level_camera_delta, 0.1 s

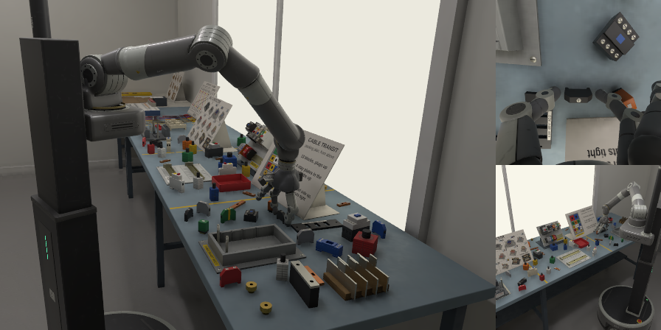R 137 582 1347, -3 100 6, -41 -7 91, 64, tips 0 -45 176, 30 125 157, 0 42 178, -30 125 157. Base. Camera 608, 1 29 96, 100 -3 0

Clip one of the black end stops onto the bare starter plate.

R500500500500500500482t500512500i500501500m500488500r500501500
